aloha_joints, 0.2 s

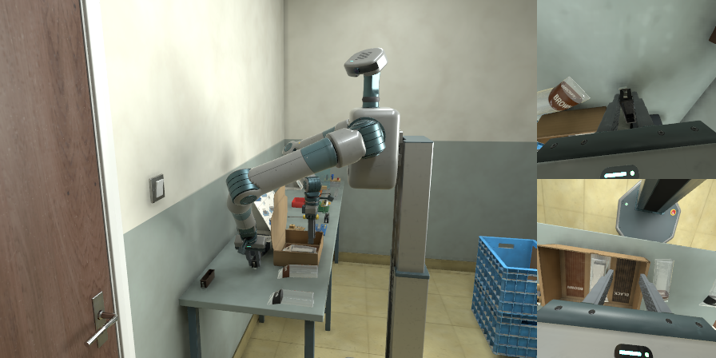R joints 70 32 -124 139 43 -76 118, 292 -149 127, 0 1 -100, 0 100 1, 60. L joints 72 21 -124 89 78 -22 -15, 533 -11 46, 2 -50 -87, 100 3 0, 27. Torso joints 939. Base. Camera 110 1521 775, 22 -95 -21, -97 -22 -1
[1.257, 0.364, -2.162, 1.559, 1.357, -0.377, -0.257, 0.21, 1.219, 0.564, -2.172, 2.422, 0.754, -1.335, 2.055, 0.47, 0.939, 0.000, 0.000, 0.000]

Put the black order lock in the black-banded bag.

[1.356, 0.427, -2.139, 1.725, 1.294, -0.448, -0.134, 0.13, 1.219, 0.564, -2.172, 2.424, 0.754, -1.336, 2.056, 0.47, 0.939, 0.000, 0.000, 0.000]
